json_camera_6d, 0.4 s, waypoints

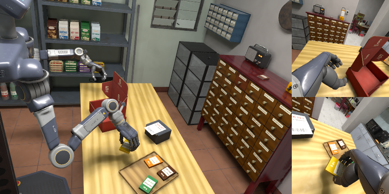R -91 244 1131, -15 85 51, 93 29 -22, 50, tips 15 13 124, 21 79 126, 4 79 125, -12 79 122, -27 76 109. L -326 -128 1540, 20 95 -25, -91 9 -40, 45, tips 15 -17 124, 21 -76 125, 4 -77 125, -13 -77 122, -27 -79 109. Base. Camera 1727, 15 -85 -51
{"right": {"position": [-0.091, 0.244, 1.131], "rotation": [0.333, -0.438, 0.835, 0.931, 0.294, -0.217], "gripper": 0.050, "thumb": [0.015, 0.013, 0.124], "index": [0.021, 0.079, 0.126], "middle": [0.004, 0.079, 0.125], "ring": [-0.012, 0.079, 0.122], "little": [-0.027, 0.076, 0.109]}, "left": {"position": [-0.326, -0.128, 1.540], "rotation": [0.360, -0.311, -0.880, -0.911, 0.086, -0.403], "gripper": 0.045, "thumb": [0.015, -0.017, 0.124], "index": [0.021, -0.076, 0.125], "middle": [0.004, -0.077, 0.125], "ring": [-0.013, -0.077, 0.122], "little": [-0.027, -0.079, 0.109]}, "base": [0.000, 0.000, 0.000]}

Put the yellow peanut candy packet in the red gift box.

{"right": {"position": [-0.138, 0.194, 1.178], "rotation": [-0.089, -0.527, 0.845, 0.985, 0.078, 0.153], "gripper": 0.035, "thumb": [0.016, 0.021, 0.124], "index": [0.021, 0.075, 0.125], "middle": [0.004, 0.077, 0.125], "ring": [-0.013, 0.078, 0.122], "little": [-0.027, 0.076, 0.109]}, "left": {"position": [-0.327, -0.128, 1.540], "rotation": [0.360, -0.311, -0.880, -0.911, 0.086, -0.404], "gripper": 0.045, "thumb": [0.015, -0.017, 0.124], "index": [0.021, -0.076, 0.125], "middle": [0.004, -0.077, 0.125], "ring": [-0.013, -0.077, 0.122], "little": [-0.027, -0.079, 0.109]}, "base": [0.000, 0.000, 0.000]}
